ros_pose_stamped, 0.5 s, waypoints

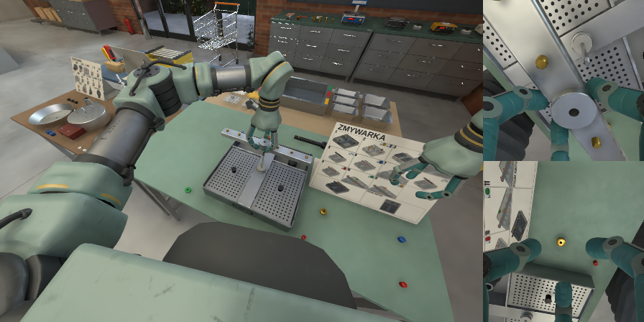R 411 -383 289, 0 0 -100, -87 50 0, 48, tips 0 -32 147, 28 16 147, -28 16 147. L 514 20 249, -6 1 -100, 97 -24 -6, 35, tips 0 32 146, 14 -15 143, -19 -16 143. Base. Camera 102 12 661, 62 13 -78, 20 -98 0
right_pose: {position: {x: 0.4107, y: -0.3835, z: 0.2887}, orientation: {x: -0.501, y: 0.865, z: 0.002, w: 0.001}}
right_gripper: {position: 0.0480}
right_thumb: {thumb_x: 0.0000, thumb_y: -0.0319, thumb_z: 0.1468}
right_index: {index_x: 0.0280, index_y: 0.0157, index_z: 0.1470}
right_middle: {middle_x: -0.0277, middle_y: 0.0161, middle_z: 0.1469}
left_pose: {position: {x: 0.5135, y: 0.0201, z: 0.2493}, orientation: {x: -0.788, y: -0.615, z: 0.020, w: 0.023}}
left_gripper: {position: 0.0354}
left_thumb: {thumb_x: 0.0000, thumb_y: 0.0322, thumb_z: 0.1463}
left_index: {index_x: 0.0141, index_y: -0.0151, index_z: 0.1431}
left_middle: {middle_x: -0.0186, middle_y: -0.0155, middle_z: 0.1431}
base: {forward: 0.0000, left: 0.0000, turn_left: 0.000}

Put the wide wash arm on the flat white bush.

right_pose: {position: {x: 0.4106, y: -0.3836, z: 0.2886}, orientation: {x: -0.501, y: 0.865, z: 0.002, w: 0.001}}
right_gripper: {position: 0.0484}
right_thumb: {thumb_x: 0.0000, thumb_y: -0.0323, thumb_z: 0.1467}
right_index: {index_x: 0.0281, index_y: 0.0158, index_z: 0.1470}
right_middle: {middle_x: -0.0285, middle_y: 0.0155, middle_z: 0.1468}
left_pose: {position: {x: 0.5360, y: 0.0156, z: 0.1872}, orientation: {x: -0.789, y: -0.614, z: 0.007, w: -0.002}}
left_gripper: {position: 0.0207}
left_thumb: {thumb_x: 0.0000, thumb_y: 0.0141, thumb_z: 0.1400}
left_index: {index_x: 0.0061, index_y: -0.0035, index_z: 0.1375}
left_middle: {middle_x: -0.0120, middle_y: -0.0065, middle_z: 0.1393}
base: {forward: 0.0000, left: 0.0000, turn_left: -0.001}
